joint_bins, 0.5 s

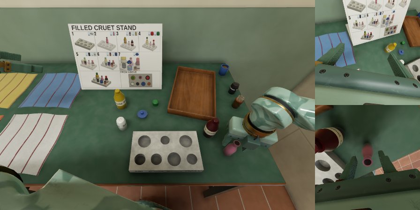R joints 95 42 -105 118 -127 91 -130, 410 -162 879, 0 0 -100, 1 -100 0, 54. L joints 78 126 -75 121 131 -41 -17, 364 526 1076, 75 -16 -65, -20 -98 1, 110. Torso joints 304. Base. Head 19 52. Camera 150 25 1333, 58 20 -79, 33 -94 0

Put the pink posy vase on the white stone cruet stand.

114 125 122 119 119 115 132 118 128 128 128 128 128 128 128 255 128 128 128 128 128 128
